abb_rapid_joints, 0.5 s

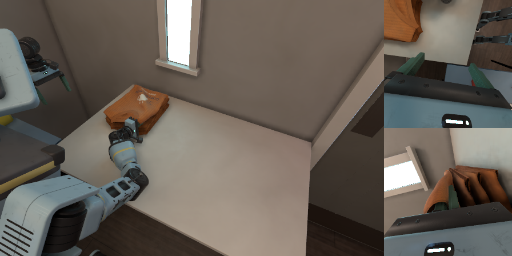R joints 71 4 -67 64 -44 -59 3, 712 -40 85, 99 -11 -9, -9 1 -100, 6. L joints 120 51 -73 101 108 -99 -42, 482 236 311, -3 -24 -97, -99 12 0, 108. Torso joints 424. Base. Camera -14 -581 887, 68 23 -70, 37 -93 5
T_ROB_R: MoveAbsJ [70.7,3.8,-67.1,63.7,-44.3,-59.3,3.3], vmax, fine, tool0;
T_ROB_R: g_MoveTo 5.5;
T_ROB_L: MoveAbsJ [119.9,51.4,-73.5,101.5,107.5,-99.5,-42.3], vmax, fine, tool0;
T_ROB_L: g_MoveTo 108.0;
Set_torso [424.4];
Set_base [0.0,0.0,0.0];

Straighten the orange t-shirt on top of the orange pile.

T_ROB_R: MoveAbsJ [70.1,3.9,-67.3,63.8,-45.4,-59.6,4.6], vmax, fine, tool0;
T_ROB_R: g_MoveTo 7.2;
Set_base [0.2,0.0,0.0];
